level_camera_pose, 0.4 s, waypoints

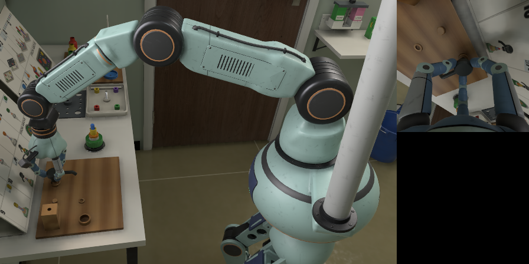R -336 776 732, 0 100 0, -67 0 74, 30, tips 0 -22 146, 21 12 146, -21 12 146. Base. Camera 835, 6 63 78, 100 -10 0
R416694433500600500433500574030t500500500i500500500m500500500 B500500500

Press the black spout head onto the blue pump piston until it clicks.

R419679440500600500433500574016t500528483i464479472m537479472
